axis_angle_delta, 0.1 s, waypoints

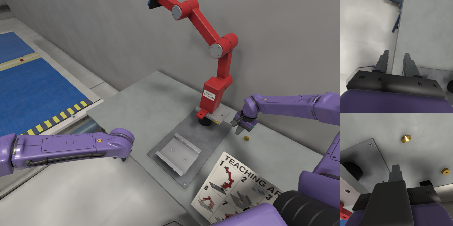R 448 -511 89, 1 -1 -100, -93 -37 0, 0. L 503 76 165, 49 13 -86, 50 -85 16, 42. Base. Head -18 48. Camera 125 -24 747, 64 -21 -74, -31 -95 0

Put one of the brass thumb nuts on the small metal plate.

right position: -0.1 0.3 0.0; rotation: 0.82 0.56 -0.12 0.5; gripper: 0.0
left position: 0.0 -0.1 0.0; rotation: 0.13 -0.33 -0.94 0.7
base: 0.0 0.0 0.0
head: 0.2 0.0
